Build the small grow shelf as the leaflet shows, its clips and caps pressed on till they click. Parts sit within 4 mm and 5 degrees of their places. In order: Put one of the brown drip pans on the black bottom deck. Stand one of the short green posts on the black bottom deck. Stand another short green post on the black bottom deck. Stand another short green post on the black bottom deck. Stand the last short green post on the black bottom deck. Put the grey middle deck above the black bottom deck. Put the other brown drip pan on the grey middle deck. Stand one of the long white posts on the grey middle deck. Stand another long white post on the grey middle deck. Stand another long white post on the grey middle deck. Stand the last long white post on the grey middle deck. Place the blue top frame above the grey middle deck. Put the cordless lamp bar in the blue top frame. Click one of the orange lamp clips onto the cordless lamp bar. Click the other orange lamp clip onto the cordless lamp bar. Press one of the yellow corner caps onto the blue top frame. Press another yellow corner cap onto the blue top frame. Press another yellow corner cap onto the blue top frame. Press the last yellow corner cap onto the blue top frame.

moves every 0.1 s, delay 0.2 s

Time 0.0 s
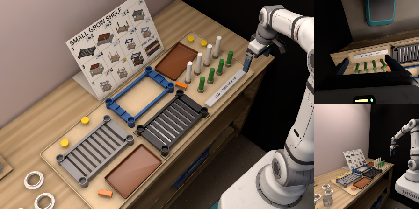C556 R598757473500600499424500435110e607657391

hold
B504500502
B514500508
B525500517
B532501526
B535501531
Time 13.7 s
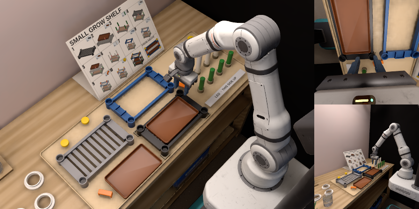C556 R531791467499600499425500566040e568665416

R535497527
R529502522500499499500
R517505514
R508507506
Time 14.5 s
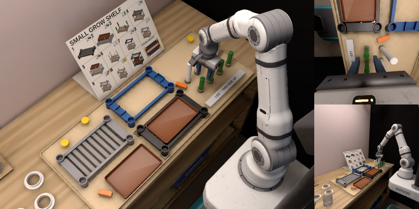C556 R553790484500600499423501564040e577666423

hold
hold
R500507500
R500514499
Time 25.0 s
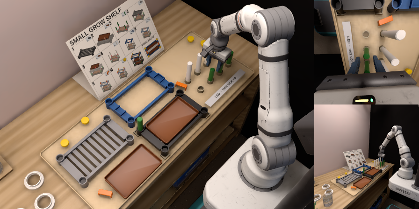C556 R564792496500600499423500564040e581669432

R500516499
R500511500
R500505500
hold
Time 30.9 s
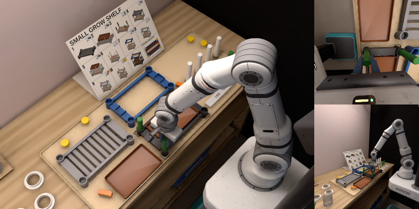C556 R511796407500600500423500564021e561660390

hold
hold
hold
hold
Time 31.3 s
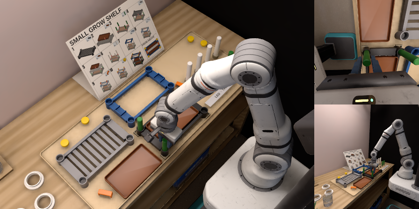C556 R511796407500600500423500564032e560660390

hold
hold
R501489500
R501478500
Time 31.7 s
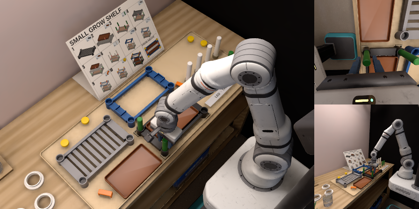C556 R511796407500600500423500564036e560660390

R501475501
R502478503500500500504
R506482511
R513487520
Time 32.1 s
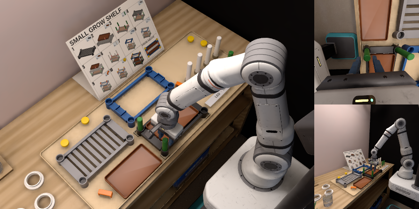C556 R512789407500600500423500564036e567658388

R520491532
R525494540
R527496543
R528498544
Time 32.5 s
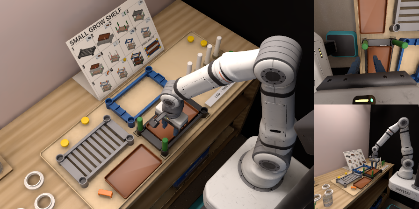C556 R517783416500600500423500564040e574656389

R528500545
R528501545
R528501544
R528501544
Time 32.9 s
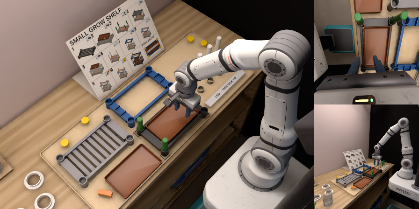C556 R529782435499600499423500564040e578656393

R528501545
R528502545
R528502545
R528503545
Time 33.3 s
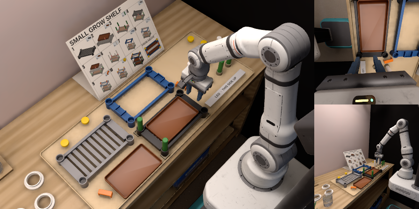C556 R541782454499600499423500564040e580657401

R528503545
R528503545
R528504544
R528505544
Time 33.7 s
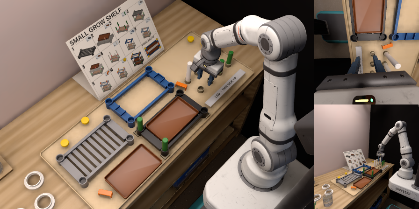C556 R553783473499600499423500564040e581660412

R527506544
R527507544
R526509541
R523511537
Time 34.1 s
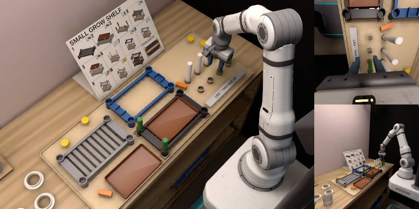C556 R566785492499600499423500564040e584665425

R515511524
R507509511
R502506504
R501504501
